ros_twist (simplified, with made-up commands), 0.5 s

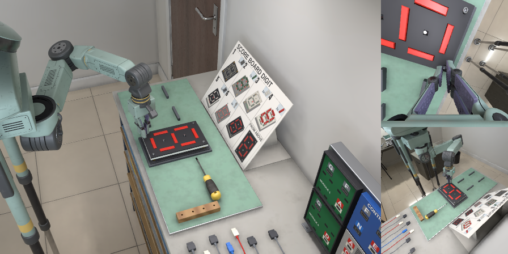R 567 43 65, 0 0 -100, -95 -31 0, 8. Base. Camera 333 -1082 1115, 26 69 -67, 94 -35 0

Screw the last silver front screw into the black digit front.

twist: {linear: {x: 0.013, y: -0.004, z: 0.000}, angular: {x: 0.00, y: 0.00, z: -2.25}}
gripper: {position: 0.000}
cmd_vel: {linear: {x: 0.000, y: 0.000}, angular: {z: 0.000}}
